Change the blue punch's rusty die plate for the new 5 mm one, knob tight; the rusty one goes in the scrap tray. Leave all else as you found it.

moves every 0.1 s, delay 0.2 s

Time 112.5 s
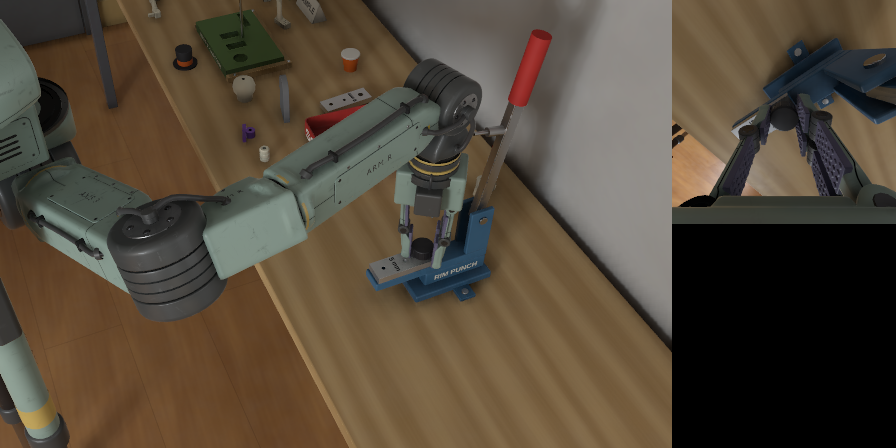C545 R533711451500600500599500483028e463656394

R501500500500524500500
R500500500500525500500e497490503
R500500500500518500500
hold
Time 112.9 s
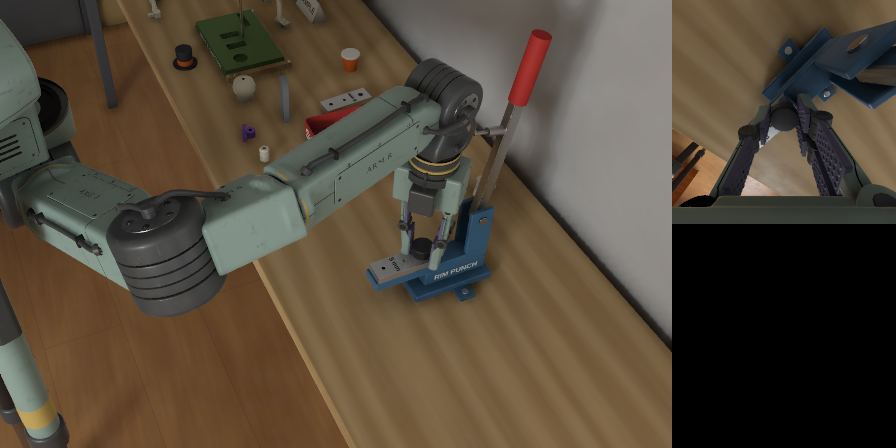C545 R533711451500600500591500460028e463655395

hold
hold
R500500500500501500532
hold
hold
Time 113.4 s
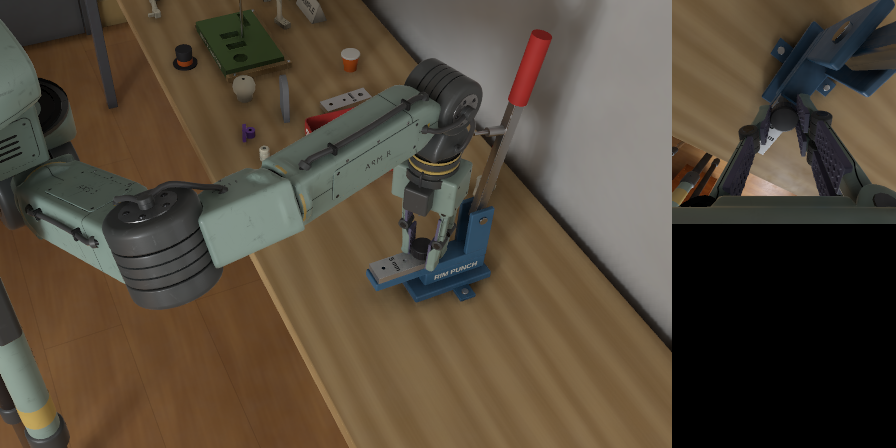C545 R533711452500600500587500451028e462653395

hold
hold
hold
hold
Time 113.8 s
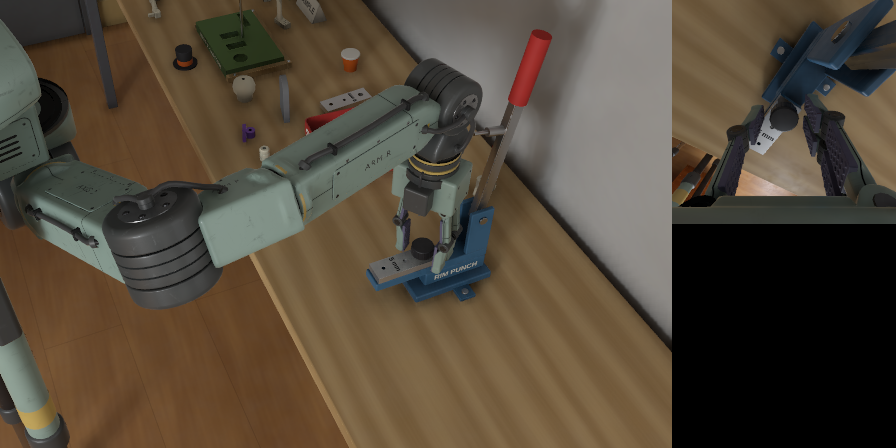C545 R533711452500600500587500450050e462653395

hold
R500496500e501502500
R500489500e503507499
R497481498499500498500e498504496
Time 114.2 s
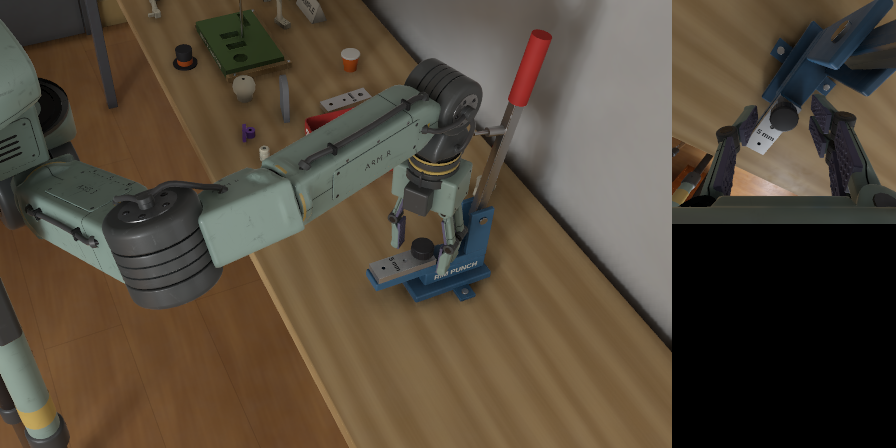C545 R533711452500600500587500450060e462653395

R491474496499500494500e488497491
R483469492499500489500e477499482
R477466488498500484500e464498475
R474468486498500483500e459495476
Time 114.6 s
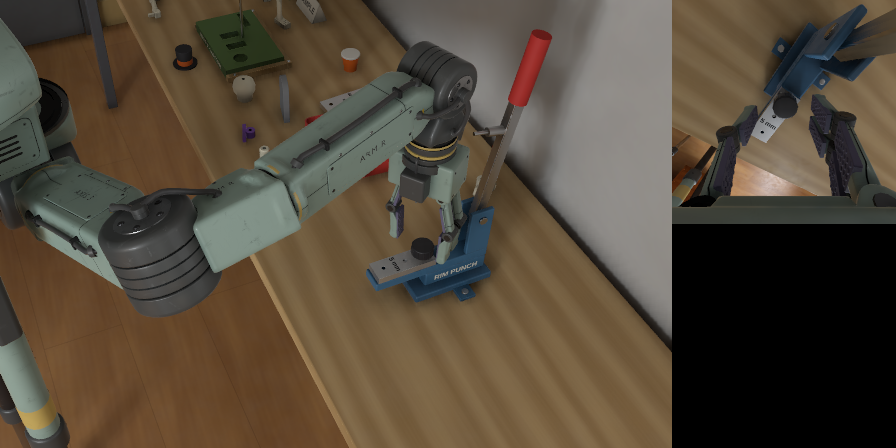C545 R532704451504600499586496450060e460654394

R477472489498500485500e467502480
R483479491498500489500e480511484
R489487494499500493500
R494493497500500496500
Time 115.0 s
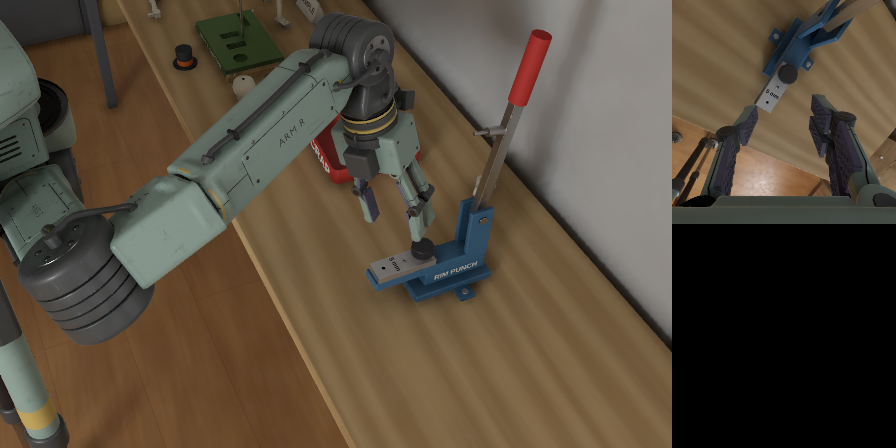C545 R521690446527596496583475450060e445653384

R497497499
hold
hold
hold
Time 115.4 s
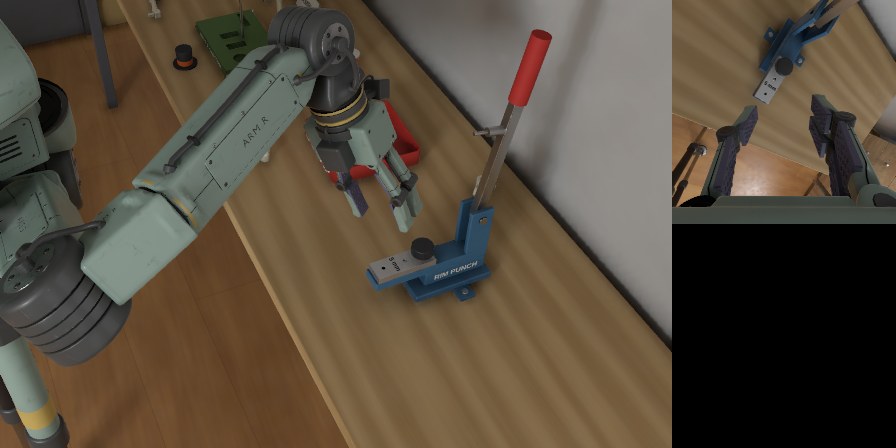C545 R518686444535594496581467451060e441656381

hold
hold
hold
hold
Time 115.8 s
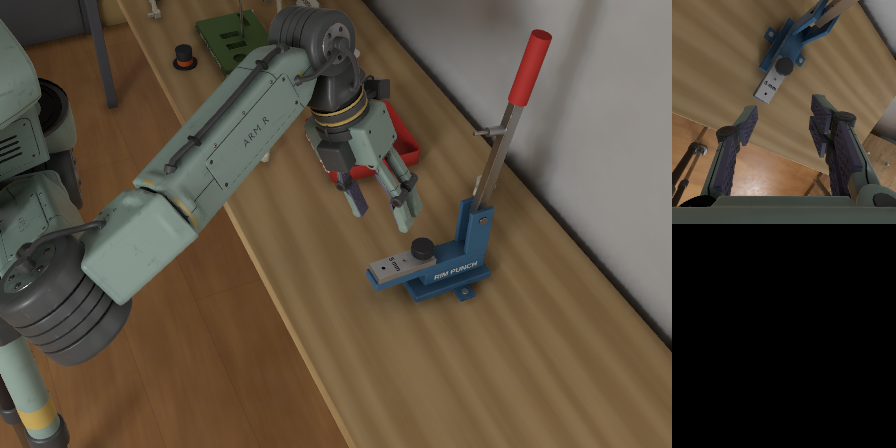C545 R518686444535594496581468451060e441655381

hold
hold
hold
hold
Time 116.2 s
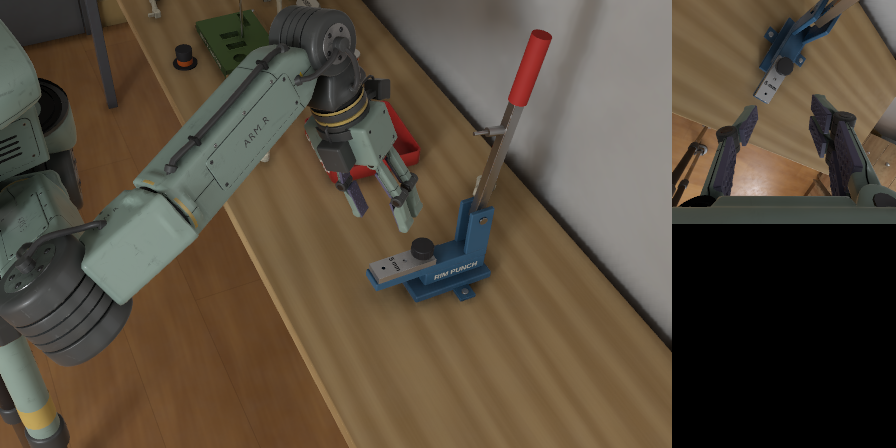C545 R518686444534594496581468451060e441655381

done
